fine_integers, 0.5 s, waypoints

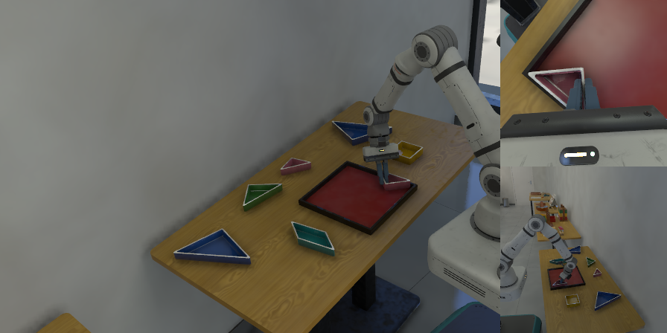R 472 23 35, -35 23 -91, 57 82 -1, 5. Base. Camera -555 1165 1127, 72 -44 -54, -59 -80 -14
47237,2297,3486,-8161,-25933,-1654,474,0,0,0

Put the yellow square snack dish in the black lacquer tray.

47237,2297,4086,-8112,-26001,-1687,1974,24,0,-1
